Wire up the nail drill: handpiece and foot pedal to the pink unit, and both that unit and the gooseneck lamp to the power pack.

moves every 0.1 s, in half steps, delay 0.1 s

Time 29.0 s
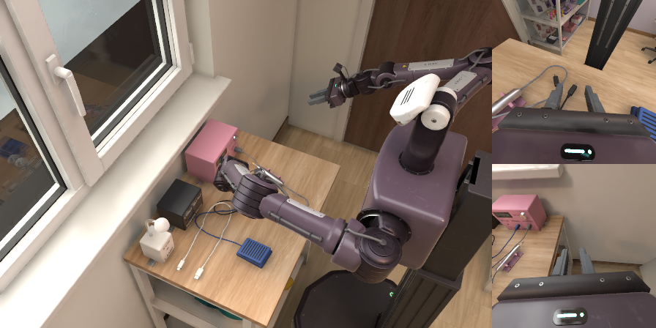C550 R554787561421557523528500596022e674717519 L525817462581558490488500401043e503725407

hold
R500496496
L501498497
R501498497
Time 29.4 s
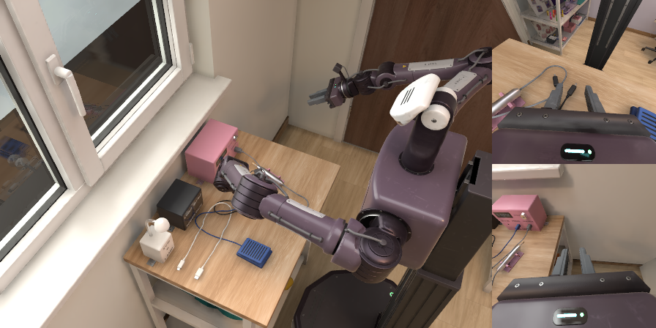C550 R554787560421557523528500596022e674717519 L525817462581558490488500401043e503724407

L501498497500500500491
L505506497
L510514497
L515524498502502499500
L519530497
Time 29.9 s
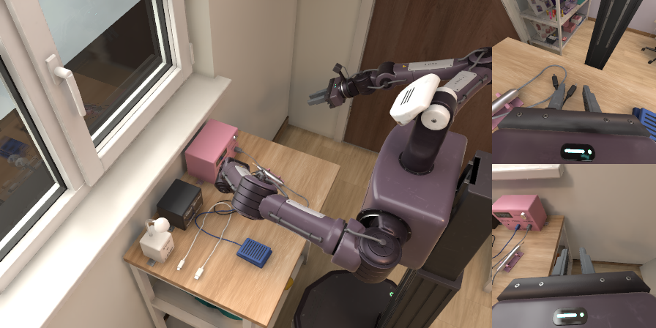C550 R554787560421557524528500596022e674717519 L527819462581558490488500401034e503725407

L519528497
L516520496
L511514496
L508508498
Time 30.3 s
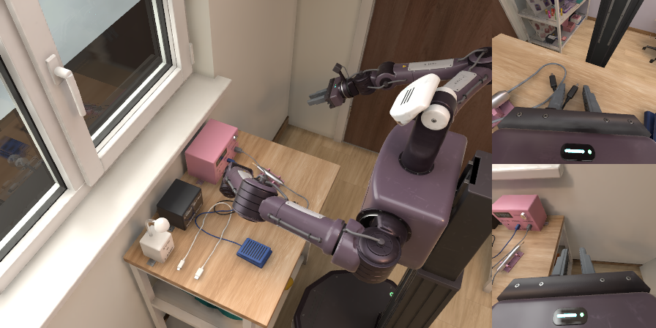C550 R554787560421557523528500596022e674717519 L530825462581558490487500401034e503729408

L504504498
hold
hold
L501498497500500500466
hold
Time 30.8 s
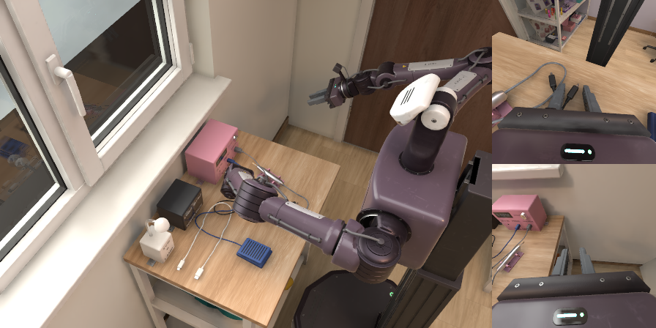C550 R554787560421557523528500596022e674717519 L531826462581558490488500401034e503730408

hold
hold
hold
hold
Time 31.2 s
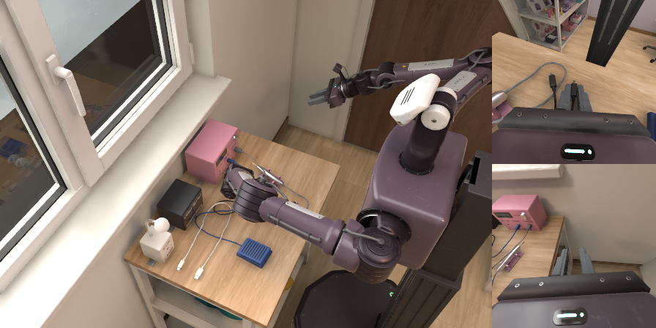C550 R554787560421557523528500596022e674717519 L531826462581558490488500401012e503730408

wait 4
L501490497
L501482497500498500500
L500472500500492500500
L498466501500486500500
L496466500500476500500
